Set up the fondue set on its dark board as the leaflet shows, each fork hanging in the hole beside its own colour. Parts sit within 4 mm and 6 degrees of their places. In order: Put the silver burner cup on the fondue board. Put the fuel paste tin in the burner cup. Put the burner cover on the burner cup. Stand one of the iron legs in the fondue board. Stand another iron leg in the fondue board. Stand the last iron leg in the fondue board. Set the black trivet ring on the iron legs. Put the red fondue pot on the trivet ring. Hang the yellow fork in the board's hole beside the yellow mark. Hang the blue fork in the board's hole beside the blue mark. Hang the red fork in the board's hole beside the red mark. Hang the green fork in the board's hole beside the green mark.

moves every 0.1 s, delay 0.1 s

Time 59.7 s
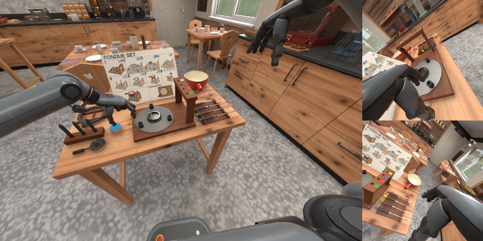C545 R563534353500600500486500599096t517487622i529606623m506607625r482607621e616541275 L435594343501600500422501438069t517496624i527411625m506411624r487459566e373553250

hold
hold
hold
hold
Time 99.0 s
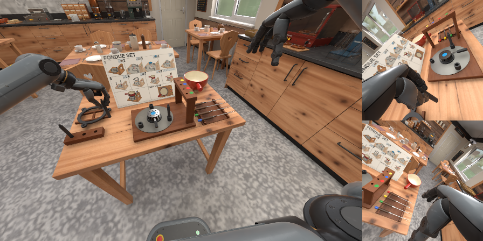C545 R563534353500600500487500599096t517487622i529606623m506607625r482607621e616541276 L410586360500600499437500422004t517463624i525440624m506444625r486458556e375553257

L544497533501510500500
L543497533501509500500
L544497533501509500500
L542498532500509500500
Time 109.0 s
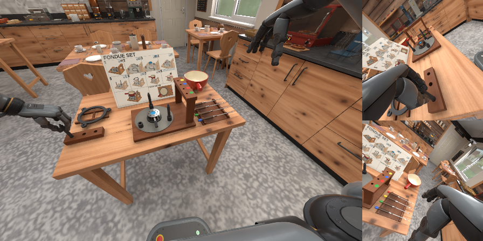C545 R563534353500600500487500599096t517487622i529606623m506607625r482607621e615541276 L369601334500600500417500444005t517464624i525440625m506445625r487460566e370551238

Lt501491498i499507498r500500497
Li499508498r500500497
hold
L500498500r500500497e500496501
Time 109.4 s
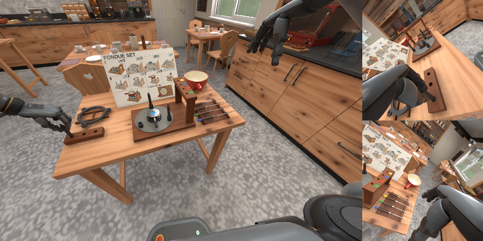C545 R563534353500600500487500599096t517487622i529606623m506607625r482607621e615541276 L369600334500600500417500444004t516463624i525440625m506445624r487460563e370551238

L500489500
L502479500t502490497r500500497
L512473503
L524471506t502489496i499508497r500499498
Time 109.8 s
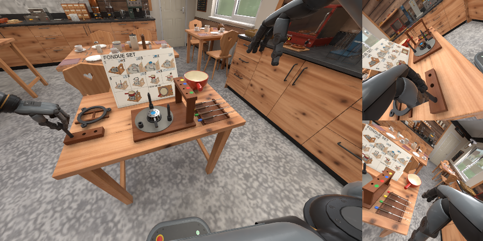C545 R563534353500600500487500599096t517487622i529606623m506607625r482607621e616541276 L370596334500600500417500444004t516464624i525440626m506445624r487460560e370548238

L536478509t502487496
L544488512t502486496i499509497m500504498r500499499
L548494513r500499499
L548497513t502487496r500499499e502501510
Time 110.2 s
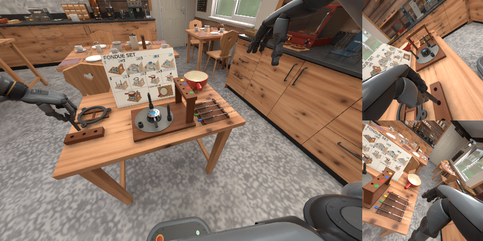C545 R563534353500600500487500599096t517487622i529606623m506607625r482607621e615541276 L384587338500600500417500444004t517463624i525440625m506445624r487459558e371547240

L548498513500500500500r500499499
L548497512
L549497512
L548497512
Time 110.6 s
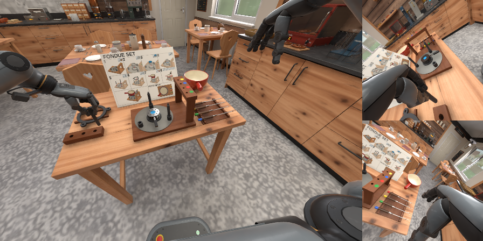C545 R563532353500600500487500599096t517487622i529606623m506607625r482607621e615541276 L405585344500600500417499444003t517463624i525440626m506446624r486457556e372548245

L548497512
L548497513
L545497512
L541498510
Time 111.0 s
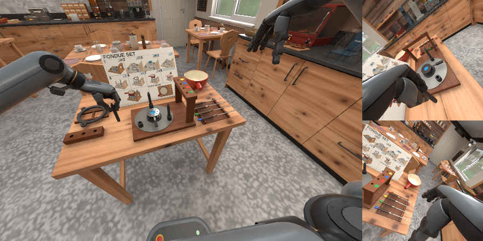C545 R563533353500600500487500599096t517487622i529606623m506607625r482607621e615541276 L427584349500600500417500444003t517463624i525440626m506446624r486457556e375552256

L532498508i499511496m500503499e509502518
L521498505e507499513
L511499502
hold
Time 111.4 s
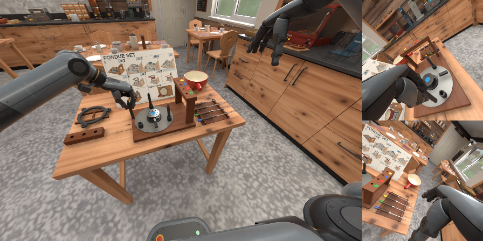C545 R563534353500600500487500599096t517487622i529606623m506607625r482607621e615541275 L441584353500600500417500444003t517463624i525440625m506445624r486457556e379555264

hold
hold
hold
L505502496500500498500
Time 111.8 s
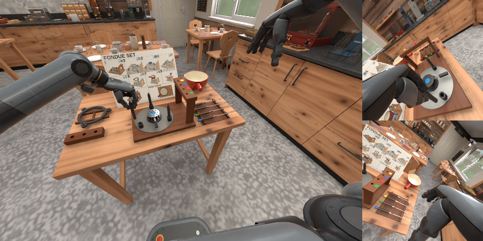C545 R563534353500600500487500599096t517487622i529606623m506607625r482607621e616541275 L442585353500600500417500444003t516463624i525440625m506446624r486457556e379555264

L510504493500500497500
L511505492500500497500
L509504493501500497500
L505506496
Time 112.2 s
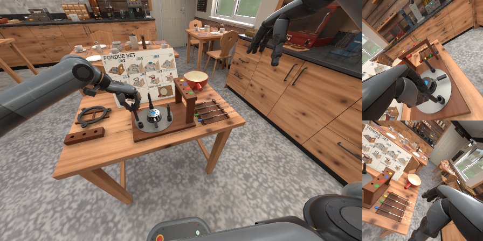C545 R563534353500600500487500599096t517487622i529606623m506607625r482607621e616541275 L445586351503600500417503444003t516463624i525440625m506446624r486457556e378556263

L501507499
L500509500
L500509500
hold
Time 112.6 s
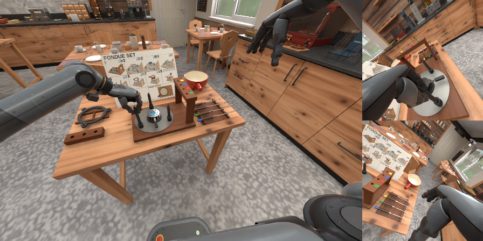C545 R563534353500600500486500599096t517487622i529606623m506607625r482607621e616541275 L447589350505600501417504444003t516463624i525440625m506446624r486457556e378557262

Lm500502499
hold
hold
hold
